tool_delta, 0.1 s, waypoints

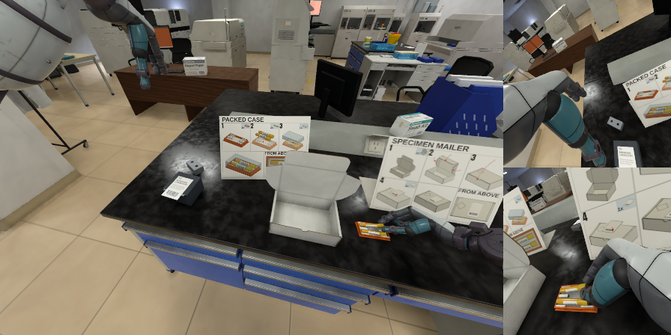R 499 591 335, -79 60 12, 25 14 96, 1, tips 21 43 153, 24 73 155, 9 56 78. L -279 134 544, 0 100 0, 9 0 -100, 119, tips 22 14 152, 30 -130 154, 6 -130 154. Base. Camera 622, 0 67 74, 100 0 0

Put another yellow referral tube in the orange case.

R500500501500500500499t500499500i500499500m500500500 L500500500500500500500 B500500500
